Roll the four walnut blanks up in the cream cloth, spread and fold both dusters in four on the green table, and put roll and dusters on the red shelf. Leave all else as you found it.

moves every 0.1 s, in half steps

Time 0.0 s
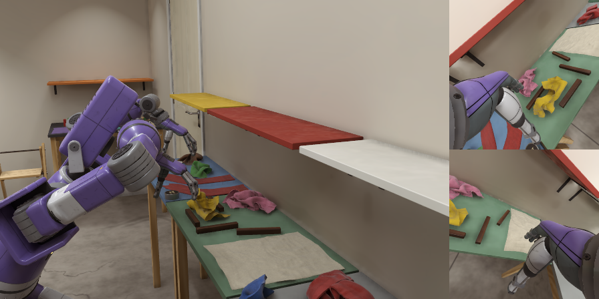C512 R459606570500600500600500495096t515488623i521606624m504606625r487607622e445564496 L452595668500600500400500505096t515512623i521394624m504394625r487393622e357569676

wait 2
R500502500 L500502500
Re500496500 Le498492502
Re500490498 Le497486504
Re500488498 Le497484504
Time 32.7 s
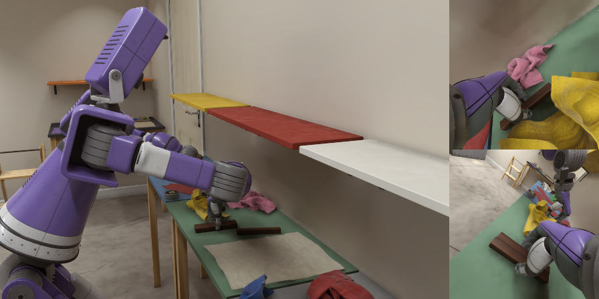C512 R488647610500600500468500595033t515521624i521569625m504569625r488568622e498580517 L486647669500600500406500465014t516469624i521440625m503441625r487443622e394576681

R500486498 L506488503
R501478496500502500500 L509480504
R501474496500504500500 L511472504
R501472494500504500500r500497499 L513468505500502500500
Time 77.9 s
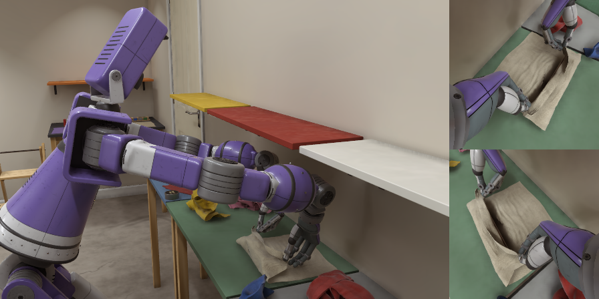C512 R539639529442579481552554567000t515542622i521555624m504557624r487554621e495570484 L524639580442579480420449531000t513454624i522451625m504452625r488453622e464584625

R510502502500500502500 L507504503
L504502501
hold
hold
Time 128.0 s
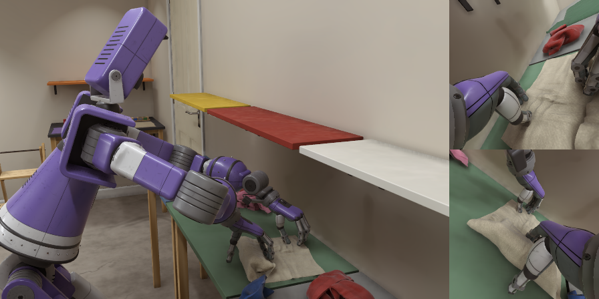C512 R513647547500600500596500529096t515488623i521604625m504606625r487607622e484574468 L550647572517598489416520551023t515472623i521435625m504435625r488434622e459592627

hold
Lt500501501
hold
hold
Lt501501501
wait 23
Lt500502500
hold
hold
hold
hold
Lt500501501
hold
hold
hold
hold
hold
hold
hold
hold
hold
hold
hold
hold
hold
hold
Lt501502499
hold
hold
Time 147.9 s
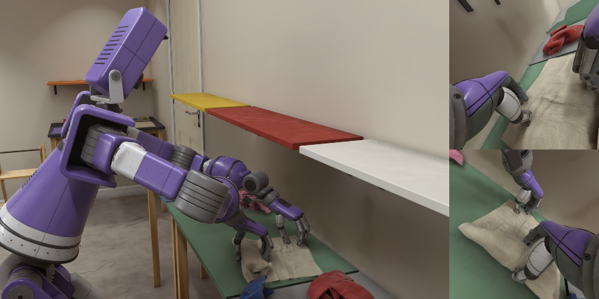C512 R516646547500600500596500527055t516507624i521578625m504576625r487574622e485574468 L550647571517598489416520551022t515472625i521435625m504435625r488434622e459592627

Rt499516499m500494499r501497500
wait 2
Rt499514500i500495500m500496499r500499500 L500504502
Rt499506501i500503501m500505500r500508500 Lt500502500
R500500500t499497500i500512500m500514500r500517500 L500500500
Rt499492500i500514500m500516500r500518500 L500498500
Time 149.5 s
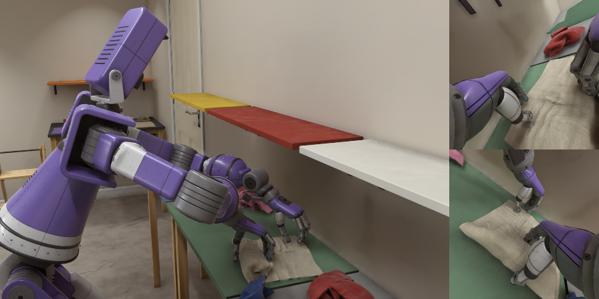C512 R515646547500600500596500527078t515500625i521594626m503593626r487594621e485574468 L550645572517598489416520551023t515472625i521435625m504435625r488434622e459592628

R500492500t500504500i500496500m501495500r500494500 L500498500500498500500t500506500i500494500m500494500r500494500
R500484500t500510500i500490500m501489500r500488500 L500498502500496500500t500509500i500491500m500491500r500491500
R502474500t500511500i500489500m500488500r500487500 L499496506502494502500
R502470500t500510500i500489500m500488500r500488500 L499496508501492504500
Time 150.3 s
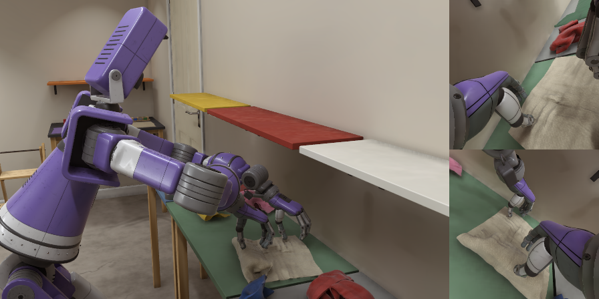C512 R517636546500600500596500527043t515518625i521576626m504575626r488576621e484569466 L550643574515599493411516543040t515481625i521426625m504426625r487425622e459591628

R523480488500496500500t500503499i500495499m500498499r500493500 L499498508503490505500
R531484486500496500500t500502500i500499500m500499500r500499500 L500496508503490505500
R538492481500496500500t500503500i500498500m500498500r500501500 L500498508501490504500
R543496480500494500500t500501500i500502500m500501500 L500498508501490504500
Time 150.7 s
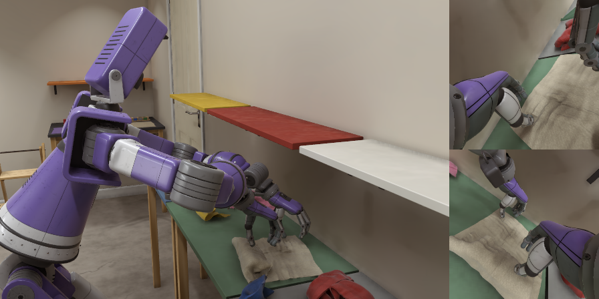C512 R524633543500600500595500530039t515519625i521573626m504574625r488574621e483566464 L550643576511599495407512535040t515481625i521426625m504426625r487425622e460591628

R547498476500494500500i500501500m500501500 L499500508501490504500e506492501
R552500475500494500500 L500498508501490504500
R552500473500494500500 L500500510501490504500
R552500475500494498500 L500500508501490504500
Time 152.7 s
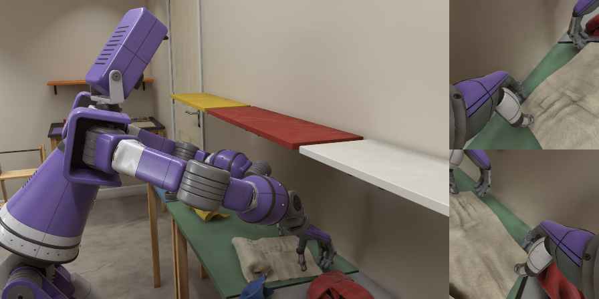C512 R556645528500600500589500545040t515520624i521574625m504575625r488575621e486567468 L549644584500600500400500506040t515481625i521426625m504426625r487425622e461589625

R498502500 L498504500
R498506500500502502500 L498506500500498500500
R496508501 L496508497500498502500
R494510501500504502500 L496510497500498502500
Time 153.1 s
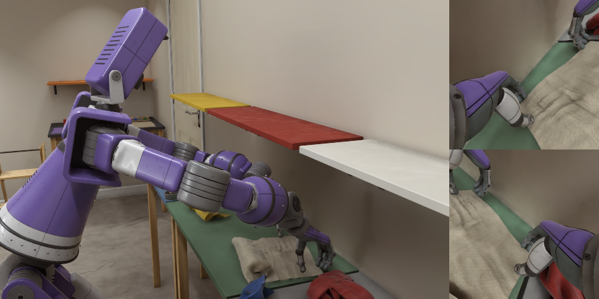C512 R555646529499600500590501544040t515520624i521574625m504575625r488575621e486568468 L549646583499600500400499505040t515481625i521426625m504426625r487425622e461589625

R494510501 L494512497502496502500
R494510501 L494512497
R494510501500502500500 L496508497500498500500
R496508499 L498506500500498500500
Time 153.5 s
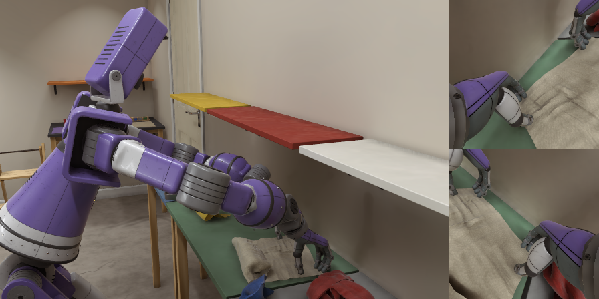C512 R554648529499600500591501542040t515520624i521574625m504575625r488575621e486569468 L548648583499600500400499503040t515481625i521426625m504426625r487425622e461590624

R498504500498502502500
Li500500501
Rm500499500 L500504500500500502500
hold
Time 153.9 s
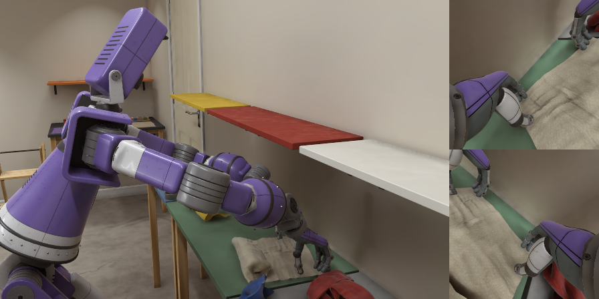C512 R554648529499600499591501542040t515520624i521575625m504574625r488575621e486569468 L548647583499600500400499502040t515481625i521426626m504426625r487425622e461591624

hold
Rt500502500i500497500m500497500r500497500 Lt500496500i500504500m500502500r500503500
Rt500505500i500495500m500495500r500495500 Lt500494500i500506500m500505500r500505500
R498504498i500495500m500495500 L498506502i500506500r500505500
Rt499504500i500495500m500495500r500495500 Lt500495500i500507500m500505500r500505500
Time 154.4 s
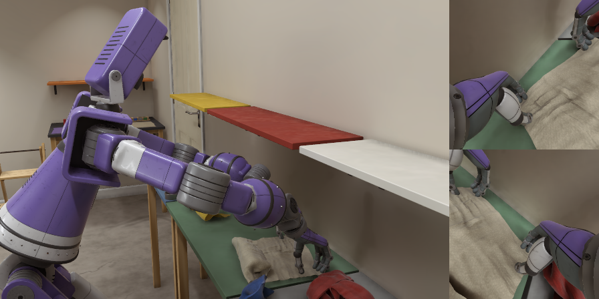C512 R554648529499600500591501542032t516524624i521571625m504570625r488570621e486569468 L548647583499600500400499503031t515476625i521430626m504430625r488430622e461591624

Rt499504500i500495500m500495500r500495500 Lt500495500i500507500m500505500r500505500
Rt500504500i500495500m500495500r500495500 Lt500495500i500507500m500505500r500505500
Rt500504500i500495500m500495500r500495500 Lt500495500i500507500m500505500r500505500
Rt500504500i500494500m500495500r500495500 Lt500495500i500507500m500505500r500505500
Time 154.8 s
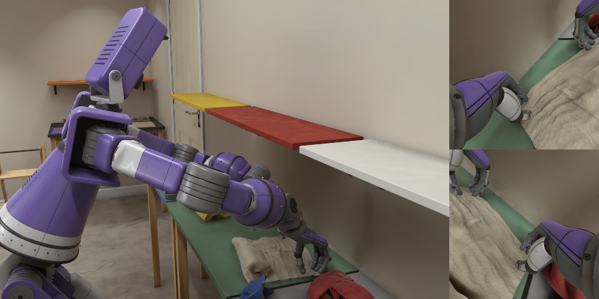C512 R554648529499600500591501542021t515528624i521565626m504564625r488564621e486569468 L548647583499600500400499502019t515470625i521437626m504436625r488436622e461591624

Rt500504500i500495500m500495500r500495500 Lt500495500i500507499m500505500r500505500
Rt500504500i500494500m500495500r500495500 Lt500495500i500507499m500505500r500506500
Rt500504500i500494500m500495500r500495500 Lt500495500i500506500m500505500r500506500
Rt500504500i500494500m500495500r500495500 Lt500495500i500505500m500505500r500506500
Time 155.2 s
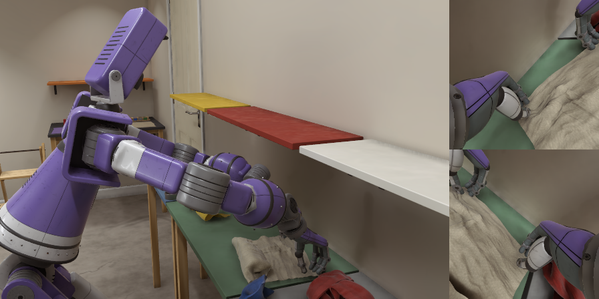C512 R554648529499600500591501542012t515532624i521559626m504559625r488559622e486569468 L548648583499600500400499502008t515466625i521445625m504441625r487442622e461591624

Rt500504500i500494500m500495500r500495500 Lt500494500i500505500m500505500r500506500
Rt500505500i500494500m500495500r500495500 Lt500494500i500506499m500505500r500506500
Rt500505500i500493499m500495500r500495500 Lt500494500m500505500r500506500
Rt500505500i500493498m500495500r500495500 Lt500493499m500505500r500505500
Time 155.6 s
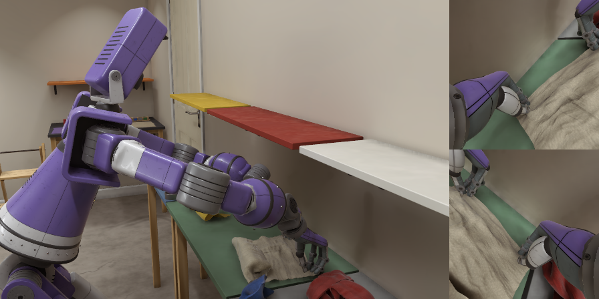C512 R554648529499600500591502542000t515537624i521553626m504552626r487553622e486569468 L548648583498600500400498502000t515461625i521450626m504447625r487449622e461591624

Rt500505500m500495500r500495500 Lt500493499m500505500
Rt500506500 Lt500494498m500501499
Rt500507499 Lt501490496i499506497m500502498
Rt500508499 Lt501486495i499509497m500503498
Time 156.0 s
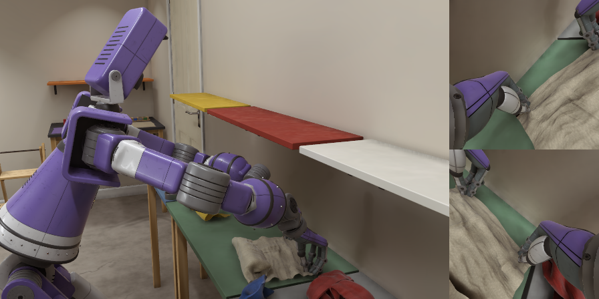C512 R554648529498600499591502542000t515540626i522550626m504548626r487547622e486569468 L548648583498600500400498503000t515458625i521451625m504449625r487453622e461590624

Rt500507498m500498499
Rt501511496i499494498m500496498
R500506498t501515495i499491497
L500504502
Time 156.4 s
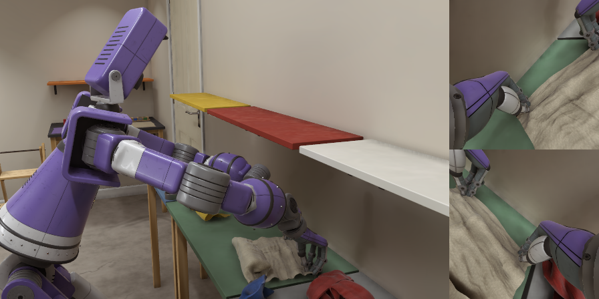C512 R554648529498600499591502542000t515542625i522551626m504547626r487547622e486569468 L548648583498600500400498503000t514458625i522451625m504449625r487453622e461591624

R498504498 L498504502
R497504495 L496506501
R497504495
R497504495 L495504503
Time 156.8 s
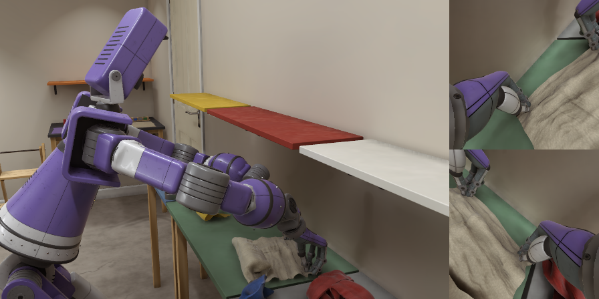C512 R553648528498600499591502542000t515543625i522550626m504547626r487547622e486569468 L547648582499600500400499503000t514457625i522451625m504449626r487453622e461591624

R496504497 L495504503
R496504497 L495506503
R497504495 L495506503
R497504495 L495504503
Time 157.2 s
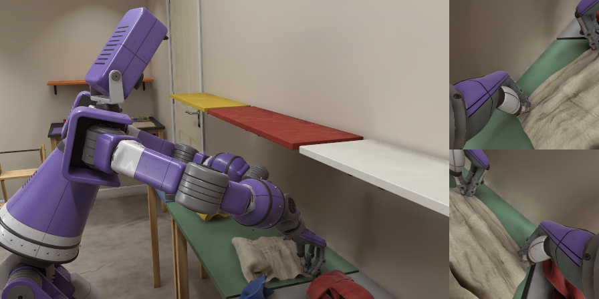C512 R553648528498600499591502542000t515543625i522550626m504547626r487547622e485569467 L547648583499600500400499503000t514457625i522451625m503449626r487453622e460591625

R495504495 L495504503
L496506501
R497504495 L496506501
hold
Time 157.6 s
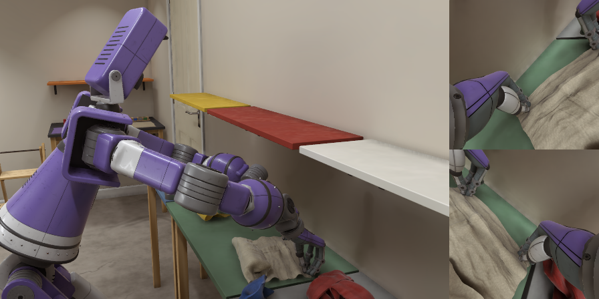C512 R552648528498600499591502542000t515543625i522550626m504547626r487547622e485569467 L546648583499600500400499503000t514457625i522451625m503449625r487453622e460591626

R499504496 L497504504
R499504496
hold
L498504502
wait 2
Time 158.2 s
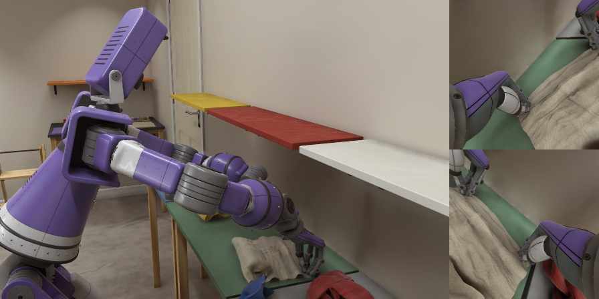C512 R552648528498600499591502542000t515543625i522550626m504547626r487547622e485569467 L545648583498600500400498503000t514457625i522451625m503449626r487453622e460591626

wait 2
R499498496 L498498502
R497490495 L496490501
R494484497 L496484501
R494482499 L496482499
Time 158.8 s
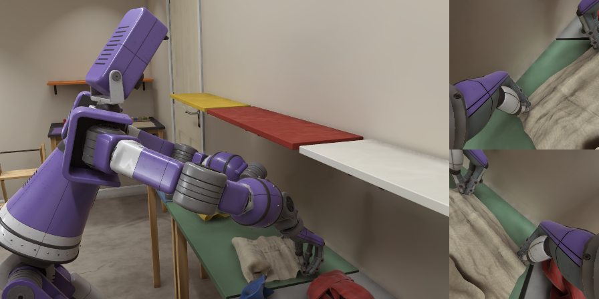C512 R551646527498600499591502542000t515543625i522550626m504547626r487547622e484568465 L545646583498600500400498503000t514457625i522451625m503449626r487453622e460591627

R496482499m501496498 L496482497
R496482499 L496484497
L496490499
L498496500
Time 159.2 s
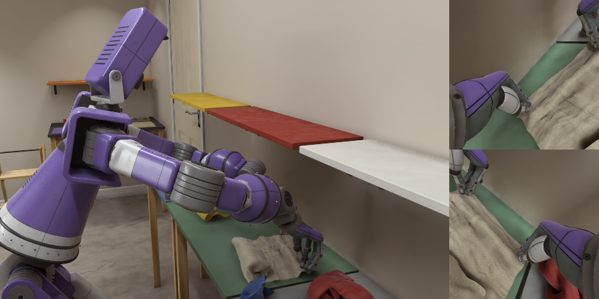C512 R550643527498600499591502542000t515543625i522550626m504547626r487547622e483567464 L544643582498600500400498503000t514457625i522451625m503449626r487453622e460590629

R500500500
hold
Rt500500499i499500499m500503499r500504500
Ri499500500m500503500
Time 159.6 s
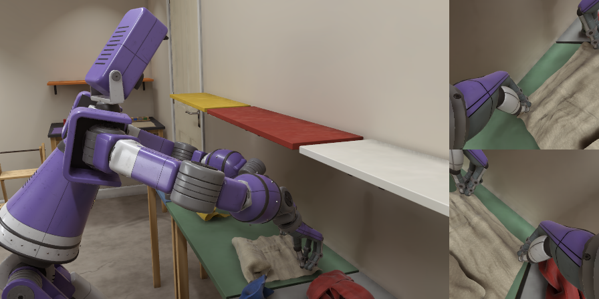C512 R550643527498600499591502542000t515543625i522550626m504547626r487547622e483567464 L544643582498600500400498503000t514457625i522451625m503449626r487453622e460590628

Rt500500499i499500500
Rt500503499i499497499m500500499
Rt500504499
hold
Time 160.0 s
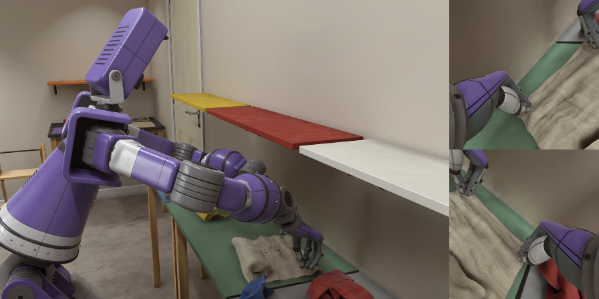C512 R550643527498600499591502542000t515542625i521552626m504550625r487551622e483567464 L544643582498600500400498503000t514457625i522451625m503449626r487453622e460590628

Rt501505499i500497499
Rm500499500
hold
Rt500503499m500499500
Ri500497499
hold
hold
hold
hold
hold
Ri499497499
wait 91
Ri500498499
hold
hold
Ri499497499
hold
hold
hold
Ri500497499
hold
hold
hold
hold
hold
hold
hold
hold
hold
hold
hold
hold
hold
hold
hold
hold
hold
Rt501504499i499496499
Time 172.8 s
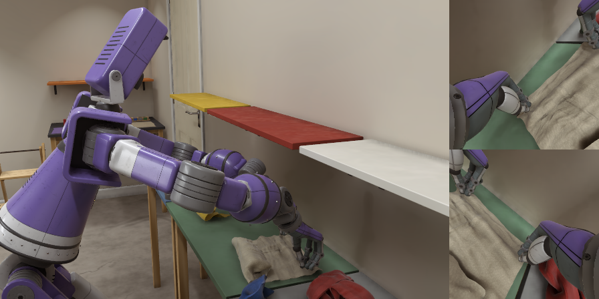C512 R550643527498600499591502542000t514543625i522552626m504550625r487551622e483567464 L544643582498600500400498503000t514457625i522451625m503449626r487453622e460590628

hold
hold
Rt500502499i500497499
hold
hold
Rt501504499
hold
hold
hold
Rt500503499
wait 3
R502500500t500502499i500498499m500501500r500501500
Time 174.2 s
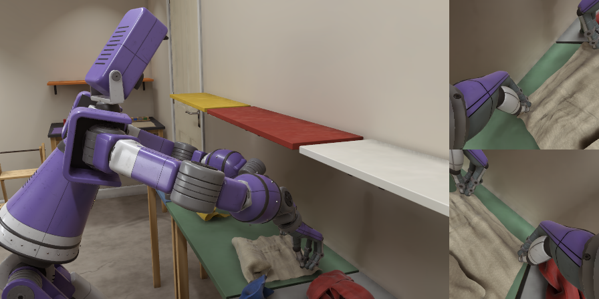C512 R550643527498600499591502542000t514542625i522552626m504550625r487551622e483567464 L544643582498600500400498503000t514457625i522451625m503449626r487453622e460590628

R506500503t500494500i500506501m500508501r499508501
R507500503500502500500t500482501i500518501m500516501r500520501
R509498504500504500500t500475501i501522500m500525501r500523500e507494507
R510500502t501481500i499517499m500518500r501515499
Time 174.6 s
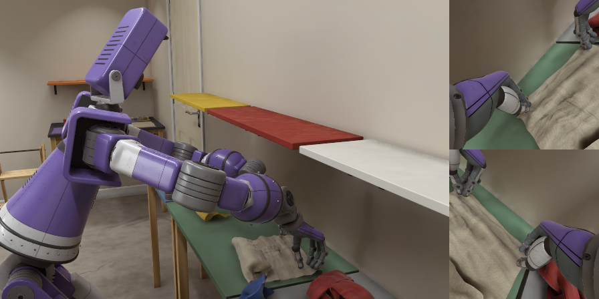C512 R551643528498600499591502541015t514532625i522563627m504561626r487564623e484567465 L544643582498600500400498503000t514457625i522451625m503449626r487453622e460590628

R509500504500502498500i499510499m500511499r500508499
R509502504500502500500i499504499m500503499
R509500504500504500500r500502500
R509498504
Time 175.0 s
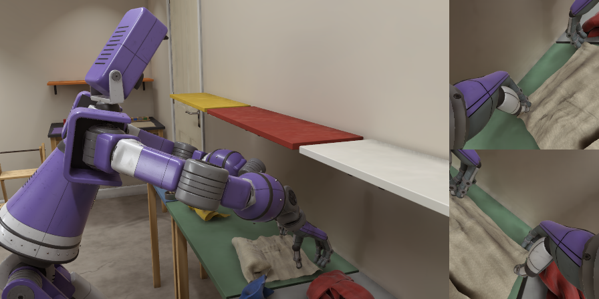C512 R554643528498600499592502539043t515518625i521576625m504576625r487576622e485567467 L544643582498600500400498503000t514457625i522451625m503449626r487453622e460590628

R509500504500502500500
R509500504500502500500
R509500504500504500500
R509500504
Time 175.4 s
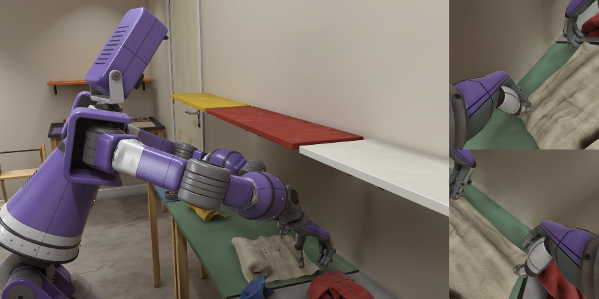C512 R556643529498600499593502537044t515517625i521576625m504576625r487576622e487567468 L544643582498600500400498503000t514457625i522451625m503449626r487453622e460590628

R507502503500502500500
R507504503
R506504503500502498500
R506506503
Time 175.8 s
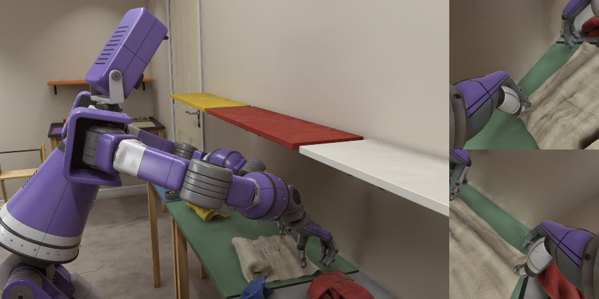C512 R557643530499600500593501536044t515517625i521576625m504576625r487576622e487567470 L544643582498600500400498503000t514457625i522451625m503449626r487453622e460590628

R504510503
R504512501
R502512500
R502512500
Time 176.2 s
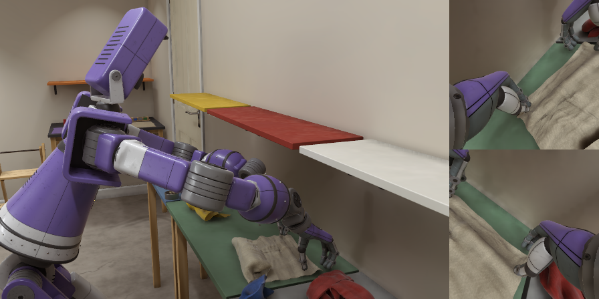C512 R558645530499600500594501535044t515517625i521576625m504576625r487576622e488569471 L544643582498600500400498503000t514457625i522451625m503449626r487453622e460590628

R500514500
R500512500
R500508500
R502504500
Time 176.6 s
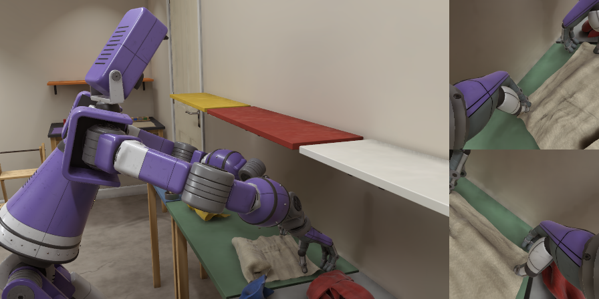C512 R558648530499600500594501535044t515517625i521576625m504576625r487576622e488570471 L544643582498600500400498503000t514457625i522451625m503449626r487453622e460590628

hold
Rt500500499
Rt500501499
Rt500504499i500498500m500497500r500497500
R498502500t500509500i500492500m500492500r500491500
Rt500511500i500488500m500488500r500488500
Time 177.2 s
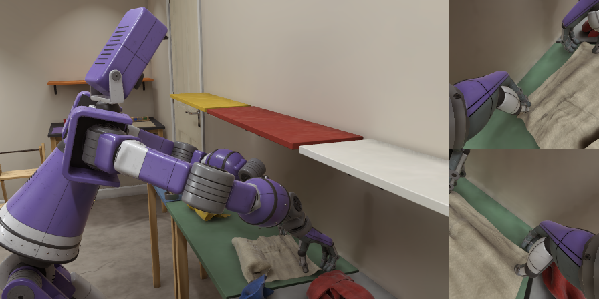C512 R558648530499600500594501535038t515521624i521574625m504573625r487573622e488570472 L544643582498600500400498503000t514457625i522451625m503449626r487453622e460590628

Rt500510500i500488500m500489500r500493500
Rt500501500i500499500m500499500r500496500
Rt500506499i500497499m500499499r500495500
Rt500509498i500495498m500498499r500494500
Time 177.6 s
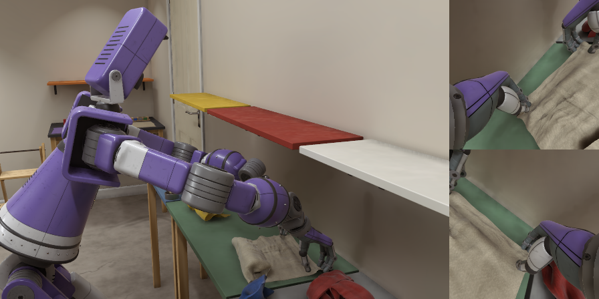C512 R558648530499600500594501535022t515529624i521566625m504565625r487564622e488570471 L544643582498600500400498503000t514457625i522451625m503449626r487453622e460590628

R498502498
hold
R496500499i500498500m500498500r500499500
R496500499t500502500r500499500
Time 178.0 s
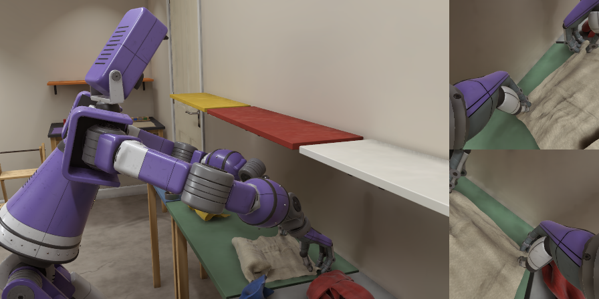C512 R558648530499600500594501535009t515537622i521561624m504562624r487560622e488570471 L544643582498600500400498503000t514457625i522451625m503449626r487453622e460590628

R496500499
R496500499t500502500i500498500m500498500r500498500
R496500497
R496500497r500498500
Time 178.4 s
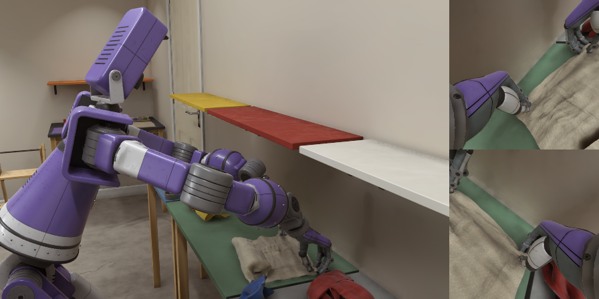C512 R557648530499600500594501535005t516539622i521559624m504560624r487558622e487570470 L544643582498600500400498503000t514457625i522451625m503449626r487453622e460590628

Rt500498501r500498500
Rt500497501i500501501
Rt500496501m500500501
Rr500499500
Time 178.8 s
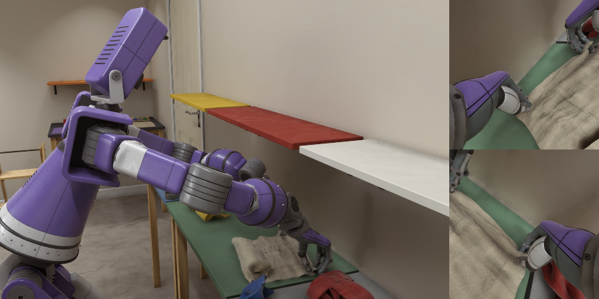C512 R556648530499600500594501535007t515536623i521558624m504559625r488556622e487570470 L544643582498600500400498503000t514457625i522451625m503449626r487453622e460590628

R500500500t500497501i500502501
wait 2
Rr500499500
Rt500503500i500499500m500498500
Rt500508498i500496499m500497499
Rt501508498i500495499m500497499
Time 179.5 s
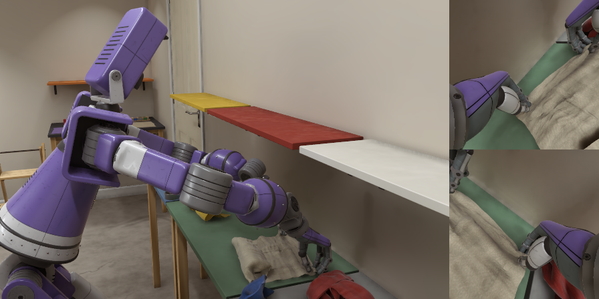C512 R556648530499600500594501535005t515537623i521558625m504558625r488554622e487570470 L544643582498600500400498503000t514457625i522451625m503449626r487453622e460590628

Rt501507498m500497499r500499500
hold
R498502500i500498499r500498500
Rt500504499i500497499m500498500
hold
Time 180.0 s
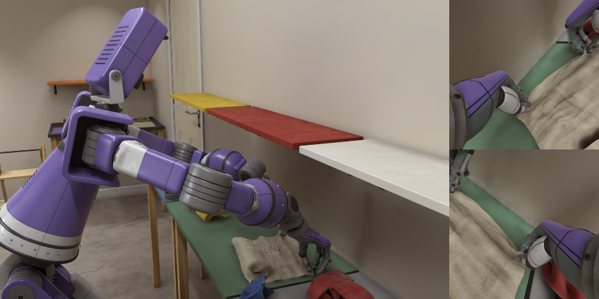C512 R556648530499600500594501535000t516541622i521556624m504556624r487553622e487570470 L544643582498600500400498503000t514457625i522451625m503449626r487453622e460590628

hold
Rr500499500
Rt500504499i499496499
Rm500498499
R500502500500502498500
Rt500505498m501497499
R500502500500500500500
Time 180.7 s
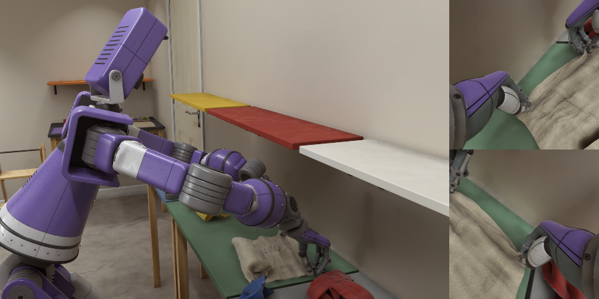C512 R556648530500600500594500535000t516541623i520555625m504555625r488551622e487570470 L544643582498600500400498503000t514457625i522451625m503449626r487453622e460590628

R498500500
R496496499500498500500
R494490497
R494484497500498500500
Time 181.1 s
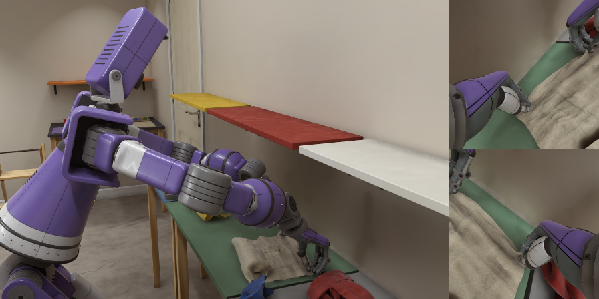C512 R556648529500600500594500535000t516541623i520555625m505555625r488551622e486570469 L544643582498600500400498503000t514457625i522451625m503449626r487453622e460590628

R493480497500496500500
R490480498
R490482498500498500500
R492486499500498500500
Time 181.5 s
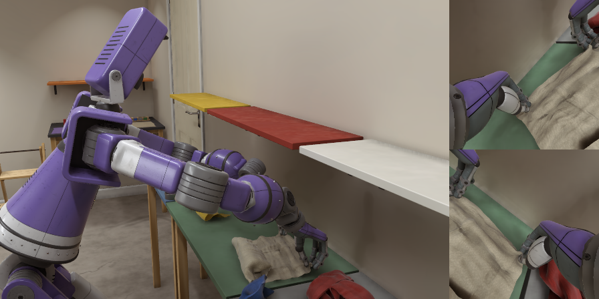C512 R554643529500600500593500537000t516541623i520555625m505555625r488551622e485568467 L544643582498600500400498503000t514457625i522451625m503449626r487453622e460590628

R496492497
hold
hold
hold
hold
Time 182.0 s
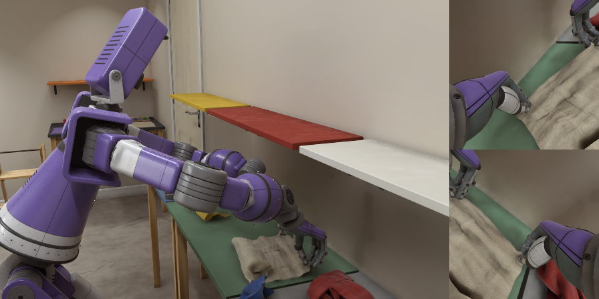C512 R553642529500600500593500538000t516541623i520555625m505555625r488551622e484567466 L544643582498600500400498503000t514457625i522451625m503449626r487453622e460590628

R496494499500498498500 L496494499500502498500
R490486498501496496500e496486491 L492488499501504496500
R484478497501494496500e489484484 L486480497501506494500e494494523
R480474496501494494500 L480474498501506494500e492492529
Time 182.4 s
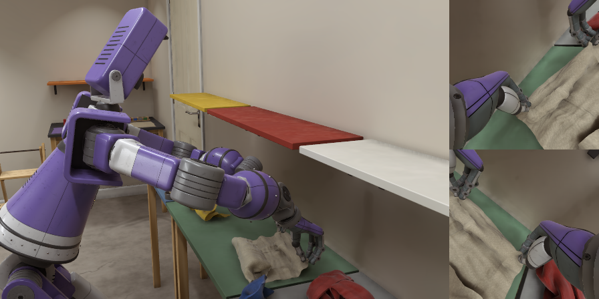C512 R551639528503600501591497541000t516541623i520555625m505555625r488551622e483565464 L542639582502600501400502506000t514457625i522451625m503449626r487453622e459590631

R478472496501494494500 L478470496501508492500
R479472494501494494500 L478474496501508492500
R479472494501492494500 L478472496501508492500
R478474496500492492500 L478474496501508494500
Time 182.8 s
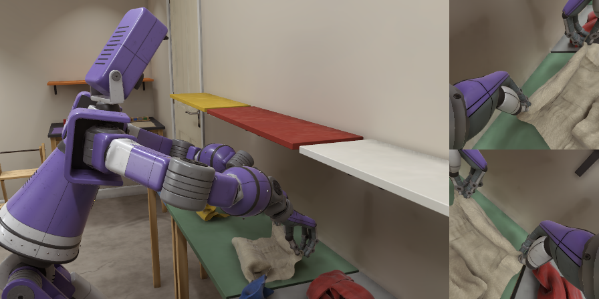C512 R547633527508600501589493545000t516541623i520555625m505555625r488551622e479564459 L538633581508600502401507511000t514457625i522451625m503449626r487453622e457589637

R476474496500494492500 L478476496501508494500
R474476495501494494500 L476476496501508492500
R472478495501492494500 L474478495501508492500
R472480495499492494500 L472480495501510494500
